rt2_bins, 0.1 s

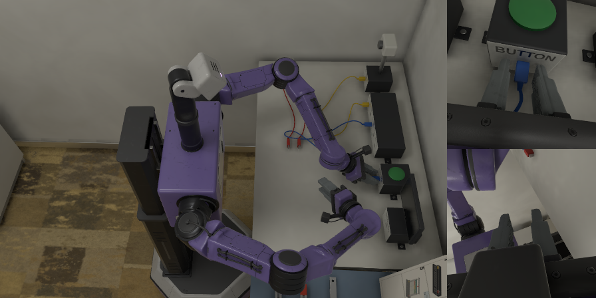R 465 -21 906, -47 82 -34, 17 -29 -94, 26. L 661 71 805, 78 -3 -62, -3 -100 0, 31. Base. Camera 238 -763 2224, -7 56 -83, 100 4 -6

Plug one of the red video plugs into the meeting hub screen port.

0 128 131 128 123 136 123 183 121 131 136 128 128 124 171 128 128 128
